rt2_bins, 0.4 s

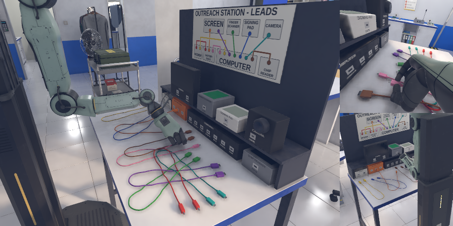R 550 -177 29, 45 0 -89, 0 -100 0, 0, tips 21 42 128, 25 68 131, 8 54 76, -14 52 68. Camera 172 -937 566, 35 84 -42, 92 -39 -1

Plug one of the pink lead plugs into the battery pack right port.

0 123 164 144 132 127 129 255 128 128 128 128 128 128 128 128 128 128 128 128
